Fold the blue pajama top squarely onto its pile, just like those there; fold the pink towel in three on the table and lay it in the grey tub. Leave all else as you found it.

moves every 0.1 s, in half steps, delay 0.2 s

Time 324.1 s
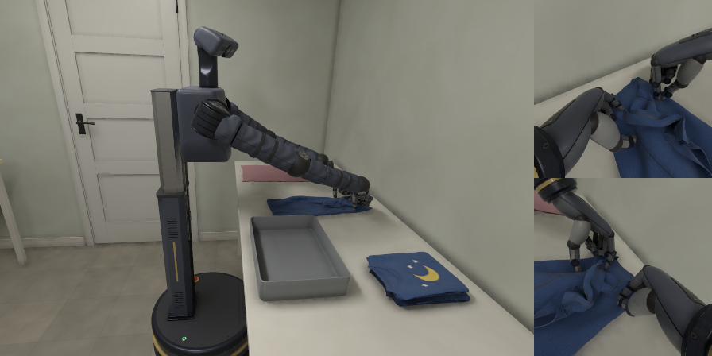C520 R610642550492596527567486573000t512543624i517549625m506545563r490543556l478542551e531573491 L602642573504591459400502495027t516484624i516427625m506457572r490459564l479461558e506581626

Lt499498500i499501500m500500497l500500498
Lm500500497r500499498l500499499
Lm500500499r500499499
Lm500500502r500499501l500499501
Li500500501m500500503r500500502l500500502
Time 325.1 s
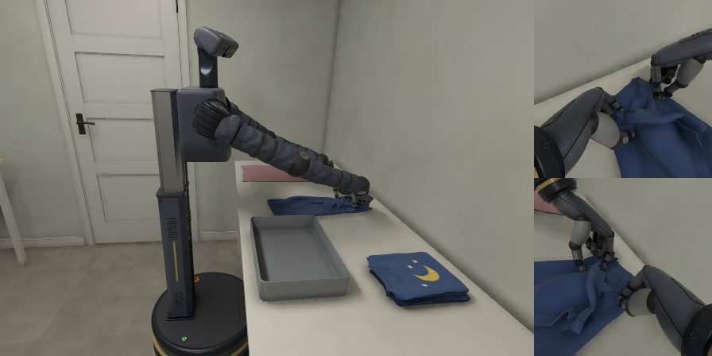C520 R610642550492596527567486573000t512543624i517549625m506545563r490543556l478542551e531573491 L602642573504591459400502495020t516479624i515430626m506457572r490460564l478461557e506581626

R500506500
R500508500 L500502503m500500501
L500502507
L501502513
L501502516
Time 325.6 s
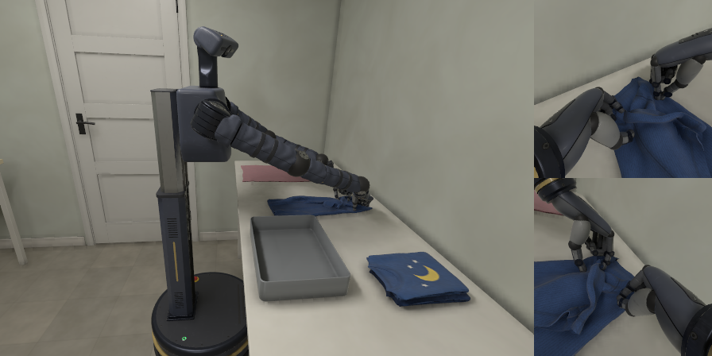C520 R610642550492596527567485573000t512543624i517549625m506545563r490543556l478542551e531572492 L602642574504591459400502495020t516478624i515430626m506457572r490460565l479461558e505581626

L499502519l500500501
R500508497 L498502520
L500502522m500499501
L501502520
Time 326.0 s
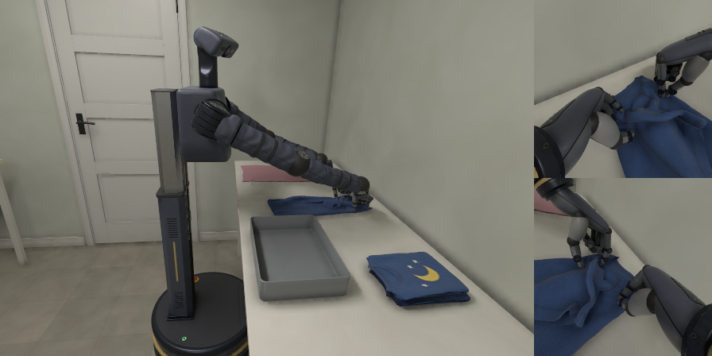C520 R610642550492596527567485573000t512543624i517549625m506545563r490543556l478542551e531572492 L602642577504591459400502495019t516478624i515430626m506457572r490460565l479461559e504581629

L500502522
L498502520
L499502519
L500502517
